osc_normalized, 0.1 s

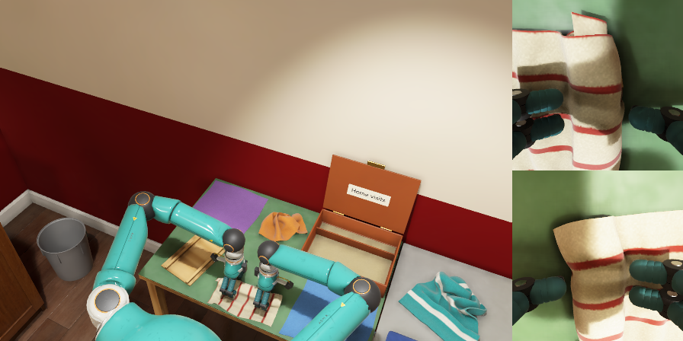R 450 -80 17, 0 1 -100, -100 -2 0, 47, tips 0 -32 129, 12 31 130, -12 32 130. L 448 37 17, 1 0 -100, 100 0 1, 49, tips 0 32 129, 12 -33 131, -12 -33 131. Base. Camera -341 -406 1336, 68 32 -66, 43 -90 0

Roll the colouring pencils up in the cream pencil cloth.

[-0.001, -0.001, 0.066, 0.000, 0.000, 0.000, 0.26, 0.000, 0.000, 0.000, 0.000, 0.000, 0.000, 0.000, 0.000, 0.000, 0.018, -0.003, 0.068, -0.010, 0.006, -0.043, 0.25, 0.000, 0.000, 0.000, 0.000, 0.000, 0.000, 0.000, 0.000, 0.000, 0.000, 0.000, 0.000]
